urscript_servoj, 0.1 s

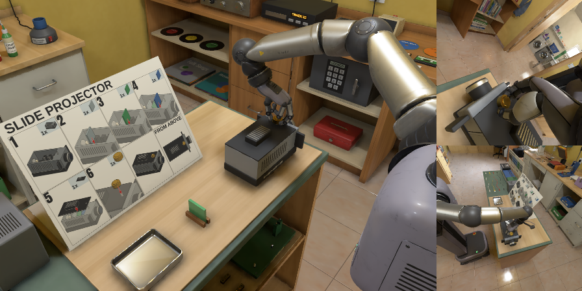R joints 118 46 37 69 123 106 2, 450 -353 921, 1 0 -100, -99 -11 -1, 20, tips 12 24 103, 19 58 105, 5 55 104, -9 36 47. Torso joints 736. Base. Camera 101 423 1483, 45 -65 -62, -82 -57 0
servoj([2.0666, 0.7967, 0.6400, 1.2112, 2.1477, 1.8467, 0.0403])
rq_move(191)
set_thumb([0.012, 0.024, 0.103])
set_index([0.019, 0.058, 0.105])
set_middle([0.005, 0.055, 0.104])
set_ring([-0.009, 0.036, 0.047])
set_torso([0.736])
set_base([0.000, 0.000, 0.0000])

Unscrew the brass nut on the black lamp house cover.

servoj([2.1967, 0.8204, 0.5822, 1.5151, 1.8124, 1.7418, -0.3744])
rq_move(236)
set_thumb([0.011, 0.030, 0.102])
set_index([0.019, 0.054, 0.104])
set_middle([0.006, 0.055, 0.104])
set_ring([-0.008, 0.036, 0.047])
set_base([0.000, 0.000, -0.0004])
